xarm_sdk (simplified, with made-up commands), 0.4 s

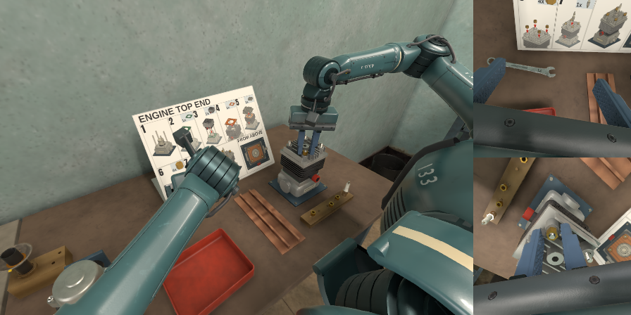R 398 -44 183, 0 0 -100, 64 77 0, 23. L 433 267 183, 69 -13 -71, -18 -98 1, 110. Base. Camera 70 389 525, 69 -43 -58, -54 -84 -2
right.set_servo_cartesian([398.1, -44.3, 182.5, -180.0, 0.2, 140.2])
right.set_gripper_position(175)
left.set_servo_cartesian([432.6, 267.3, 183.4, 179.5, -44.9, -9.8])
left.set_gripper_position(850)
base.move(0.0, 0.0, 0.0)

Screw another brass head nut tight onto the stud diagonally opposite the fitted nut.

right.set_servo_cartesian([392.0, -47.0, 200.9, -180.0, 0.2, 140.7])
left.set_servo_cartesian([432.6, 267.2, 183.3, 179.5, -44.9, -9.8])
